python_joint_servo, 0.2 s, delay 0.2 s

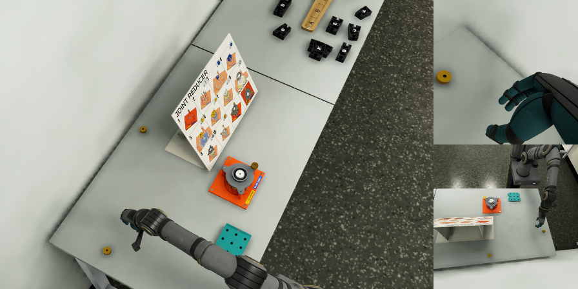R joints -21 43 -30 75 18 32 5, 654 2 100, -1 -1 -100, 98 -22 -1, 33, tips 12 16 104, 18 62 106, 3 62 106. Torso joints 534. Base. Camera 212 411 1598, 20 -47 -86, -89 -46 4
arm.servo_j([-0.368, 0.751, -0.524, 1.301, 0.307, 0.550, 0.088])
arm.gripper.move(0.033)
arm.move_thumb(0.012, 0.016, 0.104)
arm.move_index(0.018, 0.062, 0.106)
arm.move_middle(0.003, 0.062, 0.106)
torso.move(0.534)
base.move(0.000, 0.000, 0.000)

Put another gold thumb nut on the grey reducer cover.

arm.servo_j([-0.218, 1.032, -0.264, 0.814, 0.359, 0.682, -0.210])
arm.gripper.move(0.034)
arm.move_middle(0.003, 0.062, 0.105)
